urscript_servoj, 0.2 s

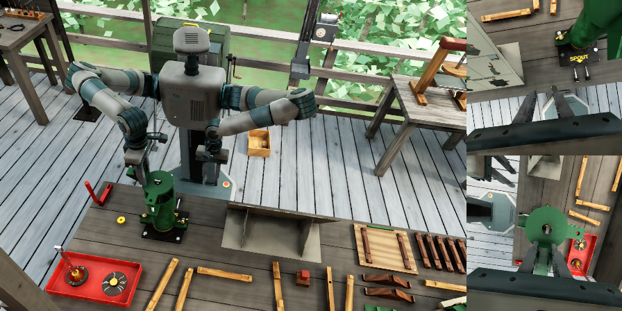R joints 126 12 -109 73 -54 91 -35, 638 -35 334, 0 1 -100, 100 1 0, 32. L joints 131 38 -123 136 -83 64 -90, 470 175 158, 20 0 -98, 0 -100 0, 40. Torso joints 610. Base. Camera 1307 310 1206, -69 -4 -72, -14 99 8
servoj([2.2015, 0.2133, -1.9033, 1.2806, -0.9352, 1.5865, -0.6089]) # right
rq_move(191) # right
servoj([2.2865, 0.6589, -2.1464, 2.3669, -1.4502, 1.1210, -1.5784]) # left
rq_move(175) # left
set_torso([0.610])
set_base([0.000, 0.000, 0.0000])

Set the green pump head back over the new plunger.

servoj([2.1958, 0.2198, -1.9024, 1.2960, -0.9398, 1.5722, -0.6011]) # right
rq_move(212) # right
servoj([2.2866, 0.6589, -2.1465, 2.3681, -1.4512, 1.1209, -1.5770]) # left
